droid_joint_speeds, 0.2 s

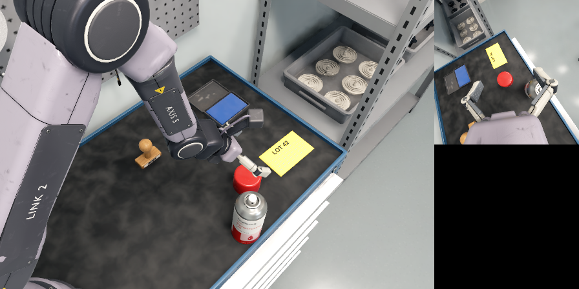R joints -3 36 130 26 -31 -8, 463 -21 206, 67 -20 -72, -28 -96 0, 92. Camera 117 -251 810, 42 39 -82, 71 -71 2

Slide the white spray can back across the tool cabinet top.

[0.18, -0.17, 0.46, -0.28, -0.26, 0.27, 0.00]
